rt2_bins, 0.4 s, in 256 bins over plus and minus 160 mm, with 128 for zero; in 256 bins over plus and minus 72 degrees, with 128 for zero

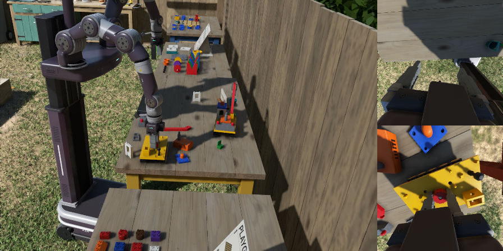R 468 -223 866, 0 0 -100, 7 -100 0, 32. L 208 515 1070, 0 0 -100, 0 -100 0, 94. Base. Camera 953 -1505 1677, -22 86 -46, 96 26 4

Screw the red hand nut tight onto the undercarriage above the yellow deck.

0 128 128 128 127 128 44 195 128 128 128 128 128 128 0 128 128 128
